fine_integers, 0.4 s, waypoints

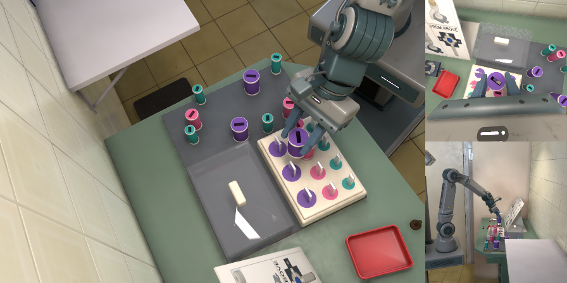R 521 117 189, 52 -4 -85, -7 -100 0, 37. Camera 781 285 874, -20 -37 -91, -70 70 -13
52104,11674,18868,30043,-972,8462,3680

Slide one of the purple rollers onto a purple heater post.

55884,17933,16936,30723,4458,8700,0
